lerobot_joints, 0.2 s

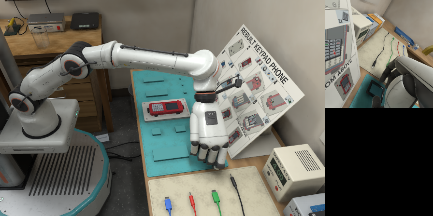R joints 16 45 44 -63 94 43, 752 -327 13, 0 -1 -100, 9 -100 1, 27, tips 23 33 154, 24 100 156, 9 62 106, -14 57 94, -30 56 85. Torso joints 213. Base. Camera 564 -819 704, 4 72 -69, 100 -4 2
{"j1.pos": 16.4, "j2.pos": 44.7, "j3.pos": 43.7, "j4.pos": -63.5, "j5.pos": 93.8, "j6.pos": 43.4, "grip.pos": 20, "thumb_x.pos": 23.2, "thumb_y.pos": 32.9, "thumb_z.pos": 154.2, "index_x.pos": 23.5, "index_y.pos": 99.7, "index_z.pos": 156.1, "middle_x.pos": 8.8, "middle_y.pos": 62.1, "middle_z.pos": 105.7, "ring_x.pos": -13.9, "ring_y.pos": 56.6, "ring_z.pos": 93.5, "little_x.pos": -30.4, "little_y.pos": 55.6, "little_z.pos": 84.8, "t1.pos": 212.5, "forward.pos": 0.0, "left.pos": 0.0, "turn_left.pos": 0.0}

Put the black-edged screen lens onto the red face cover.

{"j1.pos": 16.4, "j2.pos": 44.5, "j3.pos": 44.9, "j4.pos": -63.1, "j5.pos": 92.8, "j6.pos": 45.0, "grip.pos": 19, "thumb_x.pos": 23.2, "thumb_y.pos": 33.0, "thumb_z.pos": 154.2, "index_x.pos": 23.0, "index_y.pos": 99.3, "index_z.pos": 156.2, "middle_x.pos": 8.8, "middle_y.pos": 62.2, "middle_z.pos": 105.8, "ring_x.pos": -14.0, "ring_y.pos": 56.6, "ring_z.pos": 93.5, "little_x.pos": -29.7, "little_y.pos": 55.7, "little_z.pos": 84.2, "t1.pos": 212.5, "forward.pos": 0.0, "left.pos": 0.0, "turn_left.pos": 0.0}
